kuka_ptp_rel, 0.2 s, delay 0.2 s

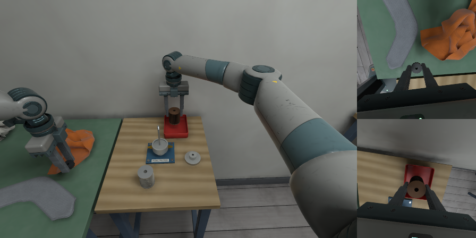R joints 87 29 -90 62 -92 87 -128, 765 -267 96, 0 0 -100, -34 -94 0, 56. L joints 108 32 -123 99 103 -65 133, 625 194 104, 0 0 -100, 96 -28 0, 36. Torso joints 682. Base. Head -22 39. Camera 136 -32 617, 71 -29 -64, -38 -93 0

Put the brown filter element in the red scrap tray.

R: PTP_REL {A1 -0.89, A2 0.08, A3 -0.15, A4 0.06, A5 -0.43, A6 -0.88, A7 0.03}
R: GRIP(51.4)
L: GRIP(25.8)
